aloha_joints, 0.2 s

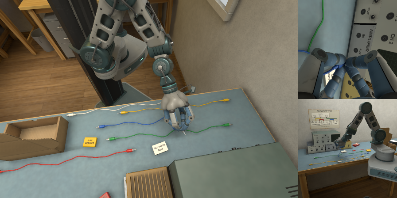R joints 57 -86 24 134 41 -8 98, 588 -140 110, 68 -36 -64, 7 -84 54, 7, tips 0 -18 154, 9 0 151, 0 8 151, -16 0 155. Torso joints 578. Base. Camera 606 -381 664, -33 41 -85, 79 61 -1
[0.987, -1.509, 0.419, 2.346, 0.716, -0.144, 1.707, 0.04, 0.000, -0.018, 0.154, 0.009, 0.000, 0.151, 0.000, 0.008, 0.151, -0.016, 0.000, 0.155, 0.578, 0.000, 0.000, 0.000]

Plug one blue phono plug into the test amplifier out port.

[0.973, -1.478, 0.471, 2.305, 0.774, -0.069, 1.805, 0.00, 0.000, 0.000, 0.144, -0.012, 0.000, 0.136, 0.000, -0.012, 0.136, 0.013, 0.000, 0.135, 0.577, 0.000, 0.000, 0.000]
